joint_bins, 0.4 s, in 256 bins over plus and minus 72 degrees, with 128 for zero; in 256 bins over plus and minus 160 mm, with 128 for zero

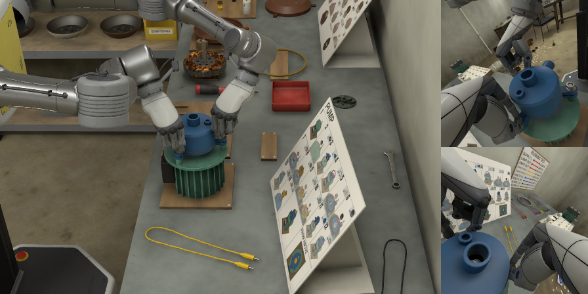R joints 89 43 -94 129 68 -105 170, 556 -111 172, 11 7 -99, 47 -88 -1, 0, tips 17 39 133, 17 63 134, 7 47 70, -11 45 62. L joints 87 19 -74 52 126 -83 -73, 667 -50 172, -10 6 -99, 52 85 0, 0, tips 17 -38 133, 18 -62 135, 7 -47 70, -11 -45 62. Torso joints 722. Base. Camera 798 -1569 1246, -7 80 -59, 100 6 -4

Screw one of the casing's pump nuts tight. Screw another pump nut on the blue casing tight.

127 144 115 141 88 157 80 3 128 122 130 128 133 130 128 128 128 128 128 128 129 152 111 174 120 183 194 6 128 133 128 128 124 129 128 128 128 128 128 128 129 128 128 128
